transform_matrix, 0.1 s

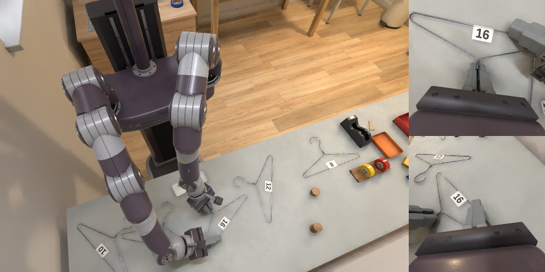R 558 15 820, 14 82 -56, 99 -16 0, 0. L 444 31 818, 34 15 -93, 43 -90 1, 9. Base. Camera 623 -57 1739, -46 20 -86, 41 91 -1
right matrix: 0.087 0.987 0.138 0.558 0.551 -0.163 0.819 0.015 0.830 0.005 -0.557 0.820; gripper: 0.000
left matrix: 0.836 0.434 0.335 0.444 0.406 -0.901 0.154 0.031 0.369 0.007 -0.930 0.818; gripper: 0.009
base: 0.000 0.000 0.000

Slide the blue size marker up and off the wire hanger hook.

right matrix: 0.098 0.987 0.131 0.554 0.568 -0.163 0.806 0.016 0.817 -0.004 -0.577 0.809
left matrix: 0.857 0.386 0.342 0.439 0.361 -0.922 0.137 0.028 0.368 0.006 -0.930 0.818; gripper: 0.008
